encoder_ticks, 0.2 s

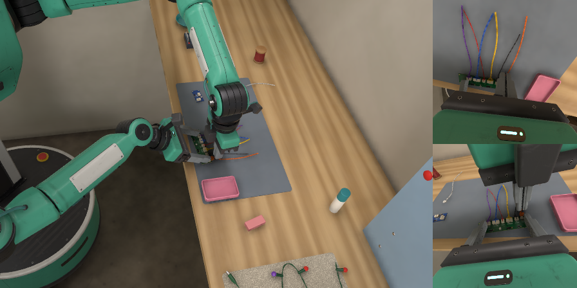R joints 73 -2 -90 83 -149 44 53, 613 292 16, 52 66 -53, 78 -62 0, 85. L joints 105 41 -118 83 -75 74 89, 670 296 24, -1 -2 -100, 78 -62 0, 2. Torso joints 503. Camera 921 -278 870, -25 56 -79, 84 53 10
2881,2020,1021,2987,350,2548,2649,85,3242,2516,705,2996,1192,2887,3060,2,503

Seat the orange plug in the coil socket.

2880,2017,1015,2978,362,2548,2644,85,3239,2515,705,2995,1191,2884,3059,6,502
